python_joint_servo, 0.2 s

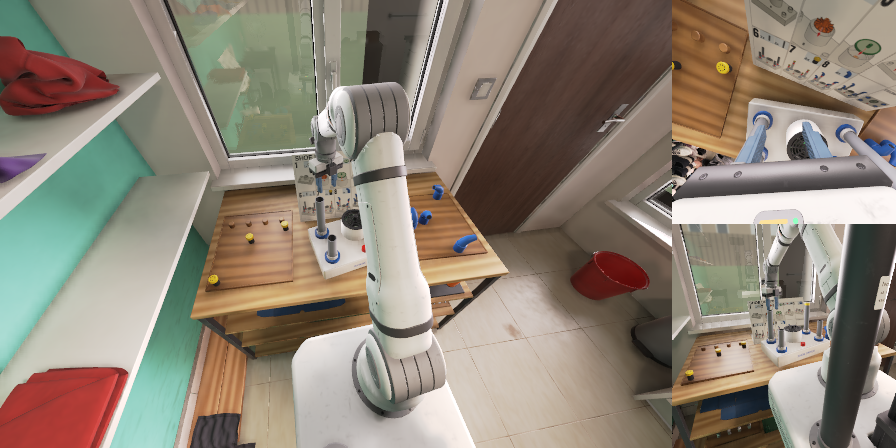R joints -4 35 87 0 58 -20, 655 36 250, 0 -1 -100, 41 -91 0, 51. Torso joints 521. Base. Head -12 49. Camera 0 135 790, 65 -13 -75, -20 -98 0
arm.servo_j([-0.061, 0.614, 1.511, -0.006, 1.017, -0.355])
arm.gripper.move(0.051)
torso.move(0.521)
base.move(0.000, 0.000, 0.000)
head.move(-0.201, 0.852)

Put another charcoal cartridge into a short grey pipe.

arm.servo_j([-0.145, 0.681, 1.481, 0.004, 0.978, -0.258])
